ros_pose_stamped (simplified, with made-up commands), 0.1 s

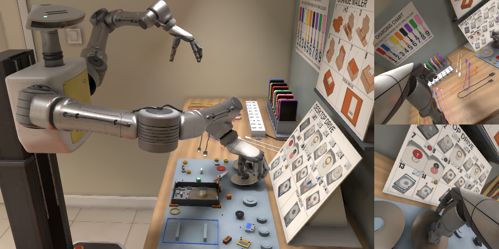R 722 -89 37, 13 -6 -99, 89 -43 14, 15, tips 16 28 123, 18 72 124, 7 48 74, -11 44 66. L 452 418 335, 0 0 -100, -100 0 0, 104, tips 9 10 133, 25 -112 135, 6 -113 135, -11 -113 131. Base. Camera 605 -1133 662, -9 92 -38, 100 9 -2
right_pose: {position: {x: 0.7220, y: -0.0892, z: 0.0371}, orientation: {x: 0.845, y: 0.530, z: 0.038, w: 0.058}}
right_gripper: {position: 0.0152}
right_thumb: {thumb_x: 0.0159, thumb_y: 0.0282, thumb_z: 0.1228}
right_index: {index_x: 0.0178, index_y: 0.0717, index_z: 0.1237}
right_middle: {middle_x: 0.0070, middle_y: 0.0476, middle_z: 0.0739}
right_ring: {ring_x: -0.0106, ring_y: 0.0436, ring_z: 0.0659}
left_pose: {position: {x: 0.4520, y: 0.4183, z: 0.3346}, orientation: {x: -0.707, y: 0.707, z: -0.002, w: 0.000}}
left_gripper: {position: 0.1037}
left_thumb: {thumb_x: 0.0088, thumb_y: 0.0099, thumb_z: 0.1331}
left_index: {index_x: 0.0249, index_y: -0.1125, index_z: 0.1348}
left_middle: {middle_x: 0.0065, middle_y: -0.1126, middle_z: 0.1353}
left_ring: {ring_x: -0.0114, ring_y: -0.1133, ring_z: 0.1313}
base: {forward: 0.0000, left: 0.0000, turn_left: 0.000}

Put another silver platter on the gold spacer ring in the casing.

right_pose: {position: {x: 0.7219, y: -0.0888, z: 0.0517}, orientation: {x: 0.845, y: 0.530, z: 0.038, w: 0.059}}
right_gripper: {position: 0.0000}
right_thumb: {thumb_x: 0.0161, thumb_y: 0.0349, thumb_z: 0.1213}
right_index: {index_x: 0.0181, index_y: 0.0653, index_z: 0.1216}
right_middle: {middle_x: 0.0070, middle_y: 0.0476, middle_z: 0.0709}
right_ring: {ring_x: -0.0106, ring_y: 0.0446, ring_z: 0.0629}
left_pose: {position: {x: 0.4516, y: 0.4183, z: 0.3348}, orientation: {x: -0.707, y: 0.707, z: -0.002, w: 0.001}}
